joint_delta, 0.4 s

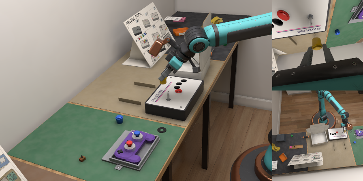R joints -46 -15 113 -18 46 30, 497 372 1027, 58 27 -77, -40 91 1, 32. Base. Camera -313 1335 1680, 62 -61 -49, -73 -68 -8

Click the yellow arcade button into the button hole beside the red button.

R592455575489470505496 B500500500
